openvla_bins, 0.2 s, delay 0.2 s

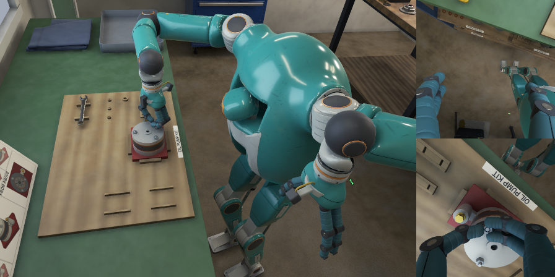R -181 -49 1089, -8 72 69, 78 47 -40, 1, tips 0 -10 129, 12 7 130, -12 8 130. L 196 162 656, -8 72 69, -43 -65 63, 126, tips 0 75 145, 12 -74 147, -12 -74 147. Base. Camera 822, 7 -72 -69

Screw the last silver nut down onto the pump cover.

129 128 128 122 186 185 0 128 128 128 128 128 128 128 128 128 128 128 128 128 128 128 255 128 128 128 128 128 128 128 128 128 128 128 128
